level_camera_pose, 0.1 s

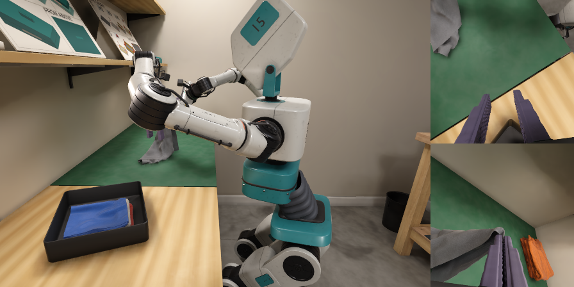R -225 191 1204, -70 45 56, 14 -68 72, 2. L -212 241 832, 3 98 20, 92 5 -39, 38. Base. Camera 443, 1 31 95, 100 -2 0
R444548551430545556514432572002 L447560458503598520592505461038 B500500500

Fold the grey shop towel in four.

R444549553428549549501430571000
